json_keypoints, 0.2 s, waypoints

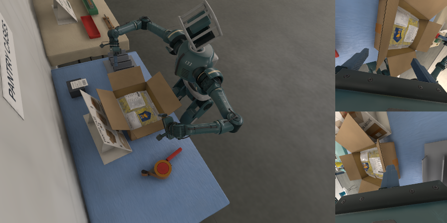R 495 -281 241, 18 60 -78, 3 -80 -60, 0. L 414 331 277, 1 -67 -75, 1 -75 67, 110. Base. Camera 754 830 1240, -34 -48 -81, -89 45 11
{"right": {"points": [473.2, -352.6, 334.6, 494.9, -273.0, 246.9, 495.4, -288.9, 234.9]}, "left": {"points": [413.9, 411.3, 366.5, 415.2, 282.9, 320.4, 413.8, 379.8, 233.7]}, "base": [0.0, 0.0, 0.000]}

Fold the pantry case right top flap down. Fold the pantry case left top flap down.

{"right": {"points": [475.2, -364.2, 325.1, 497.4, -277.1, 245.0, 497.6, -291.8, 231.5]}, "left": {"points": [413.8, 411.3, 366.2, 415.1, 282.9, 320.1, 413.7, 379.8, 233.4]}, "base": [0.0, 0.1, 0.000]}
